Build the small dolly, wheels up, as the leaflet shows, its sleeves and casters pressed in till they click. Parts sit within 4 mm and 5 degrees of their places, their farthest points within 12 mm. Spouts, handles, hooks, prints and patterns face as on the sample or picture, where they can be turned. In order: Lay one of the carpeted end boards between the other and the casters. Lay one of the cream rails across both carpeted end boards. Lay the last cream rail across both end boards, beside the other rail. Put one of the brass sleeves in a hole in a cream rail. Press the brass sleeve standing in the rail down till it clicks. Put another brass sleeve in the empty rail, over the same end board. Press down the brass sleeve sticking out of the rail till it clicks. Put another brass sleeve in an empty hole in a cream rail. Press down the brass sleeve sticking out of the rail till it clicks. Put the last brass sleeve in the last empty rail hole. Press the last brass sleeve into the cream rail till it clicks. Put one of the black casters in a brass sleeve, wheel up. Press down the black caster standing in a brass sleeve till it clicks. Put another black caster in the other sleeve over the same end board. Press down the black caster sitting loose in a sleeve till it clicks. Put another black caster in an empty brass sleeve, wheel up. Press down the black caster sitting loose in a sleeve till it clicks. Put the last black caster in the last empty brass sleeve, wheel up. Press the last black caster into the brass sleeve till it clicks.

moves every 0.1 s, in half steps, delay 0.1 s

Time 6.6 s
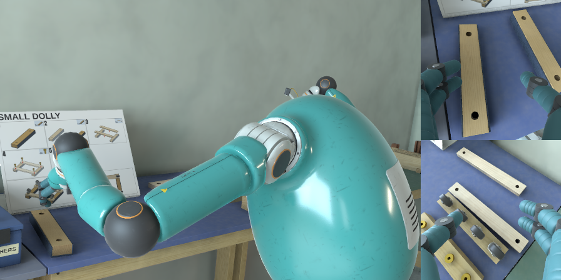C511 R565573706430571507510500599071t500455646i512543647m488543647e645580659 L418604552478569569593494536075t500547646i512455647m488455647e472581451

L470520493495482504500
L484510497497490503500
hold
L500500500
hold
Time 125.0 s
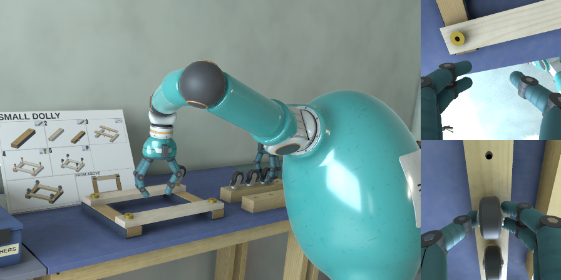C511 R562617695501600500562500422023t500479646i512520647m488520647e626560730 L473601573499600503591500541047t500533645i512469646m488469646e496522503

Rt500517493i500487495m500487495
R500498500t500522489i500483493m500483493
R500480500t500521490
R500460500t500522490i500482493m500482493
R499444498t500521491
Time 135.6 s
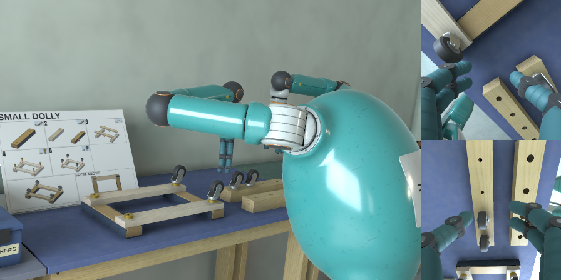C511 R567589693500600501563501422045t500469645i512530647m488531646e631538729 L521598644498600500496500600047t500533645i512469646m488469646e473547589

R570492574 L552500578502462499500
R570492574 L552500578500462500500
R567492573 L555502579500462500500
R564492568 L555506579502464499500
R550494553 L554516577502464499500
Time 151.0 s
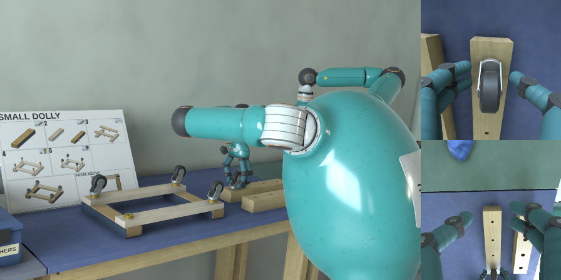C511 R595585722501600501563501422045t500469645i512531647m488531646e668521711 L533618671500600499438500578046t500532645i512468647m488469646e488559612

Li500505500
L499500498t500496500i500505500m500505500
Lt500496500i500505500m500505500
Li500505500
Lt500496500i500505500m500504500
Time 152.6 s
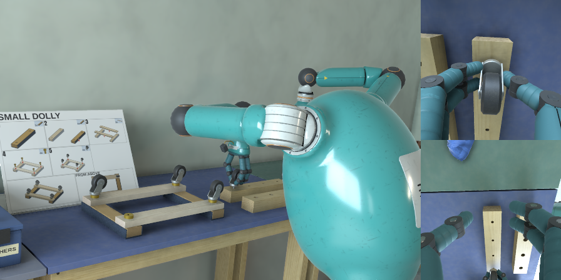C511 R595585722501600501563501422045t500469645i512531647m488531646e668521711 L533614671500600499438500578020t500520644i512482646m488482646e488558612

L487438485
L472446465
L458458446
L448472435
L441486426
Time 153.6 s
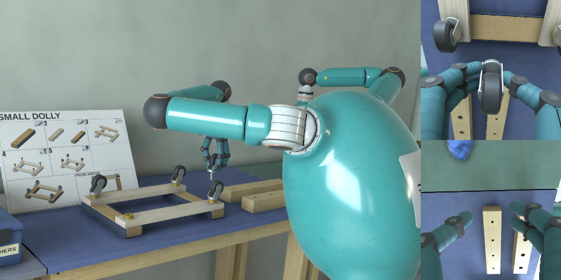C511 R595586722500600501563501422045t500469645i512531647m488531646e668521711 L510598642500600500437500578020t500520644i512482646m488482646e470549580

L434500418498498501500
L434498418
L434498418
L434500418
L434500418
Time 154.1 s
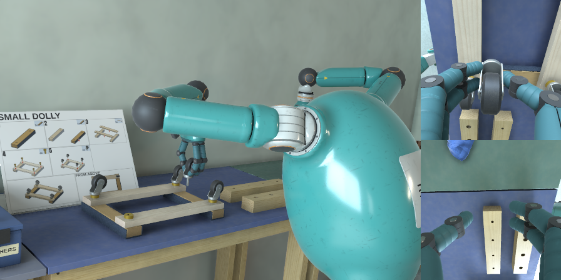C511 R595585722500600501563501422045t500469645i512531647m488531646e668522711 L492598619500600499436501577020t500520644i512482646m488482646e468545549

L433500416
L433500416
L434500418500498500500
L435500420
L437502421
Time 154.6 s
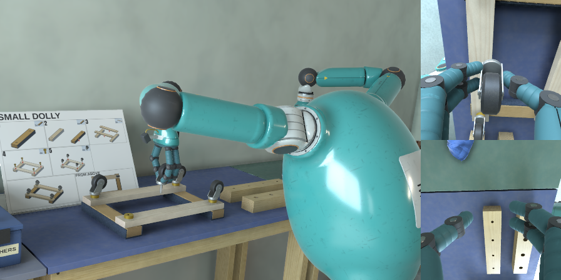C511 R595585722500600501563501422045t500469645i512531647m488531646e668522711 L474598596501600499436501577020t500520644i512482646m488482646e477538522

L441508426
L445516433499498503500
L458524448
L475532468
L486526483
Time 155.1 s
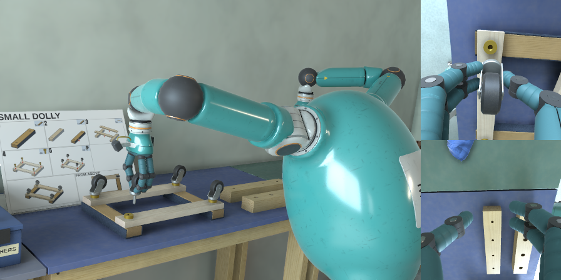C511 R595585722500600501563501422045t500469645i512531647m488531646e668522711 L459601578500600499435501576020t500520644i512482646m488482646e486531510

L494512495500500500500
L500502500
hold
hold
L500500500
L499504498502498499500
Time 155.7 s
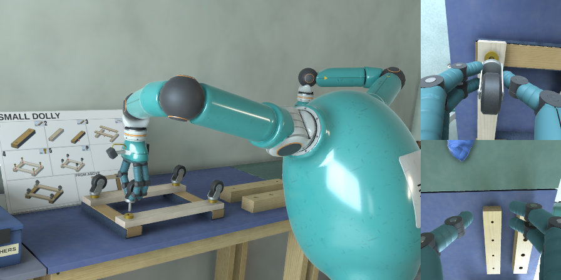C511 R595585722501600501563501422045t500469645i512531647m488531646e668522711 L457605576500600499435501576020t500520644i512482646m488482646e487531510

L499508498501498497500
L499508498501498497500
L500508500502498499500
L500510500502498499500
L500510500
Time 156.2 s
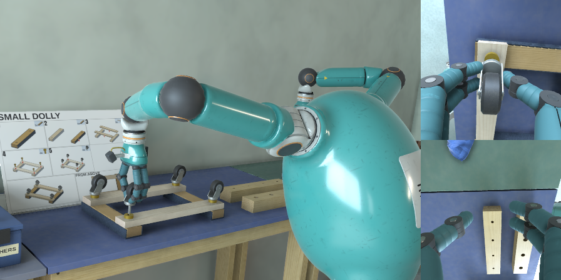C511 R595585722501600501563501422045t500469645i512531647m488531646e668522711 L457607575502600501434501575020t500520644i512482646m488482646e487531509

L500512500
L500512500
L502512499
L502510499
L500510500
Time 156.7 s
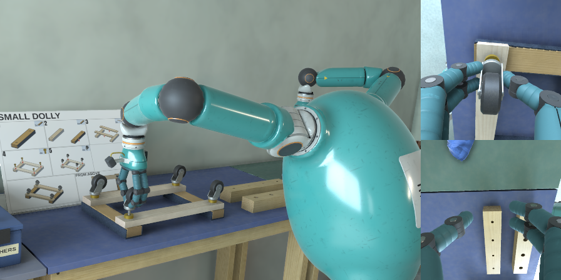C511 R595585722501600501563501422045t500469645i512531647m488531646e668522711 L457610575502600501433501575020t500520644i512482646m488482646e486532510

L500512500
L500512500
L500510500
L500510500
L502508499
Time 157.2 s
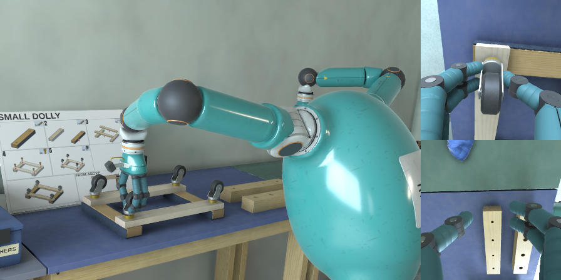C511 R595585722501600501563501422045t500469645i512531647m488531646e668522711 L457613575502600501433501575020t500520644i512482646m488482646e486533510

L502504499
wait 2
L499502503
L497502505
L495502506
L496502508
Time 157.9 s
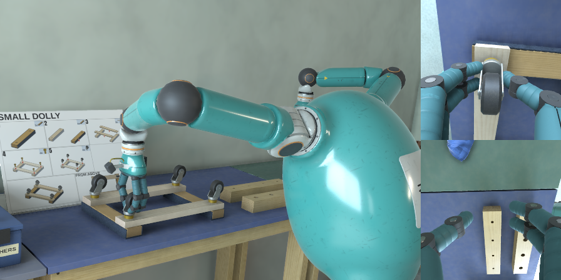C511 R595586722501600501563501422045t500469645i512531647m488531646e668522711 L457614576502600501433501575020t500520644i512482646m488482646e485534510

L496502508
hold
hold
hold
L495502506
L494502508
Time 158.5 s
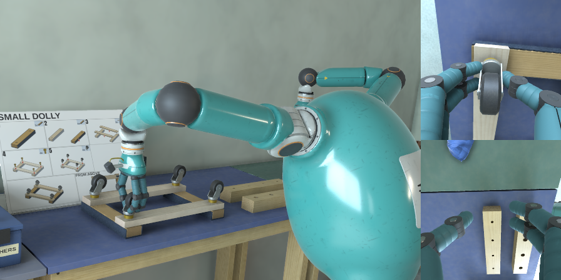C511 R595585722500600501563501422045t500469645i512531647m488531646e668522711 L456614576502600500433501575020t500519644i512482646m488481646e485534511

hold
hold
hold
L500500500500500500500
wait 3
L500500500
hold
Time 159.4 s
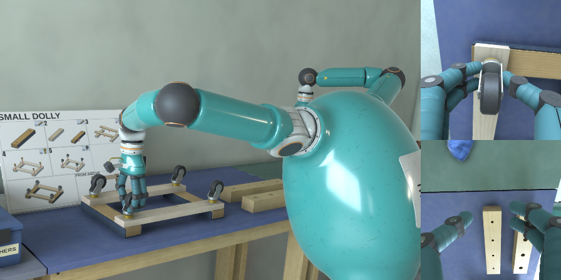C511 R595585722501600501563501422045t500469645i512531647m488531646e668522711 L456614576502600500433501575020t500519644i512482646m488482646e484534511

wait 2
Lt500486495i500512496m500512496
Lt500496499i500504499m500504499
Lt500501500i500499500m500499500
Lt500502500i500498500m500498500
Lt500503500i500497500m500497500
Lt500504500i500495500m500495500
Lt500510500i500490500m500490500
Lt500508500
Lm500494500
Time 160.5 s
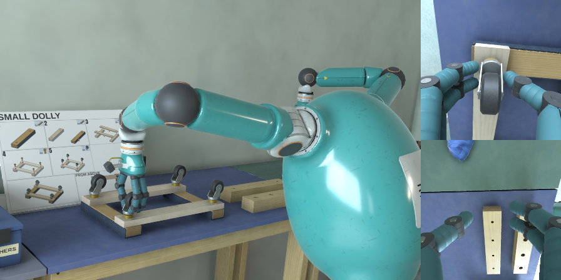C511 R595585722501600501563501422045t500469645i512531647m488531646e668522711 L456614576502600500433501575033t500526645i512476646m488475646e484534511

hold
L500498500
L499490503
L497480503t500501501
L497474503
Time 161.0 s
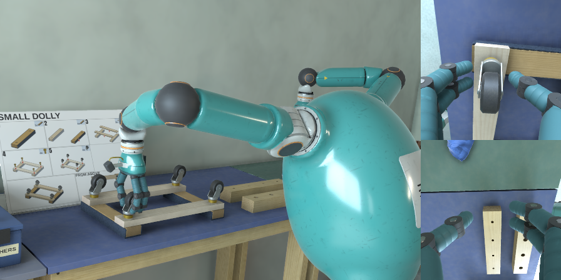C511 R595585722501600501563501422045t500469645i512531647m488531646e668522711 L456613577502600500433501575044t500531645i512470646m488470646e484534511

L499472503501500502500
L500472500499500503500
L502472499
L500472500
L500472500
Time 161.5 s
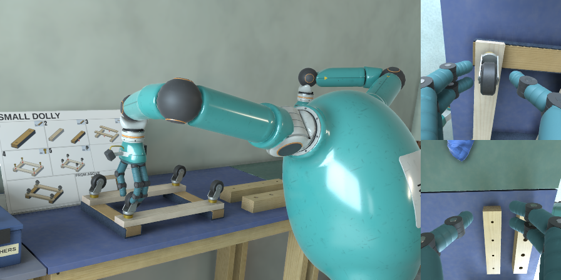C511 R595585722501600501563501422045t500469645i512531647m488531646e668522711 L456606577501600500433501575045t500532646i512470646m488470646e485532511

L500474500
L499478503
L492486515
L488496527
L487500531
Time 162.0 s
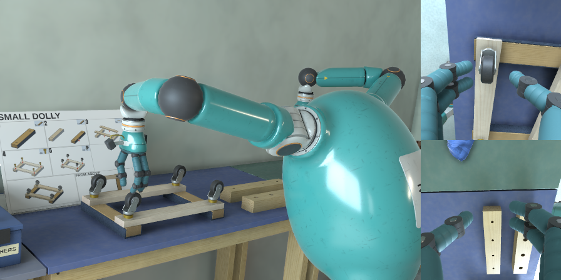C511 R595585722500600501563501422045t500469645i512531647m488531646e668522711 L455599578501600500433501574045t500532646i512470646m488470646e485532511

L490504526498500501500
L494510514
L499516504
L500520500
L500522500
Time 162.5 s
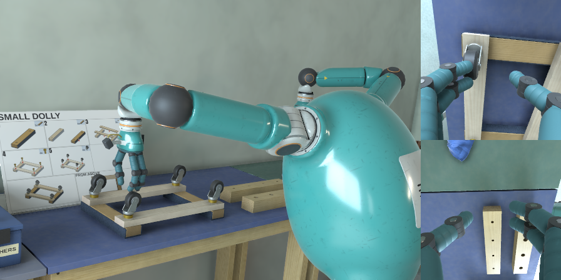C511 R595586722501600501563501422045t500469645i512531647m488531646e668522711 L453601584501600499433501574045t500532646i512470646m488470646e481536516

L500528500
L499534498
Li500499502m500498502
Li500498503
Lm500498503
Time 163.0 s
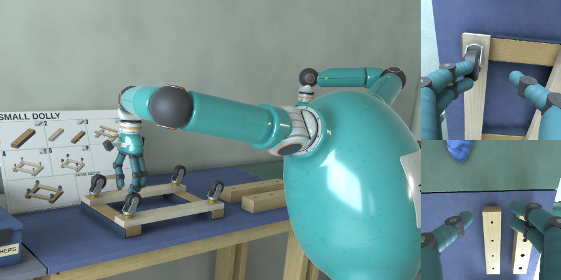C511 R596586722500600501563501422045t500469645i512531647m488531646e668522711 L453602583501600498433502574044t500532646i512471645m488471644e480537516

Lm500498504
L498526501m500497504
L498510501i500497504
L500488500i500497503
L501452497
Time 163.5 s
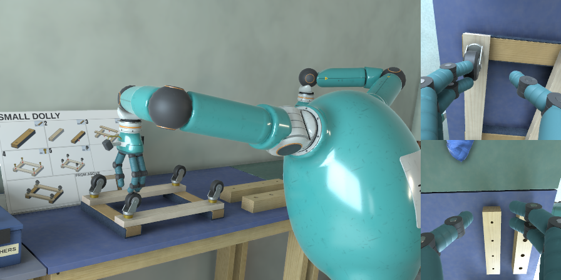C511 R595586722500600501563500422045t500469645i512531647m488531646e668522711 L453602584502600497433503575045t500532646i512470647m488470647e480537517

L507422496i500499500
L533426492i500501499m500501499
L554446485i500502498m500502498
L553474483
L542492487
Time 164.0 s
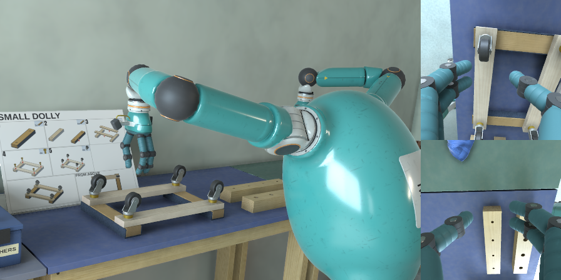C511 R595585722500600501563501422045t500469645i512531647m488531646e668522711 L459586582500600499433501575046t500532646i512469648m488469648e485531512

L521500493
hold
L500502500
hold
hold
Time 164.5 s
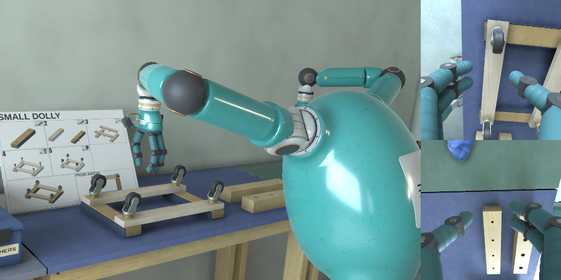C511 R595585722501600501563501422045t500469645i512531647m488531646e668522711 L464585580501600499433501574045t500532646i512470647m488469647e488528510

hold
hold
hold
hold
hold
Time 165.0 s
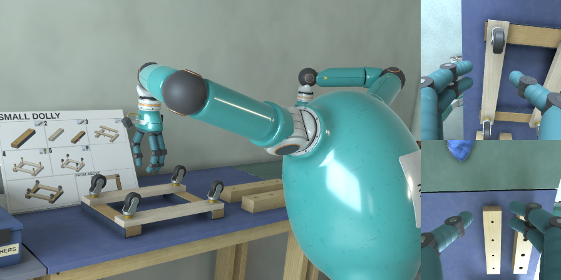C511 R595585722501600501563501422045t500469645i512531647m488531646e668522711 L465585580501600499433501574045t500532646i512470647m488469647e488528510

done
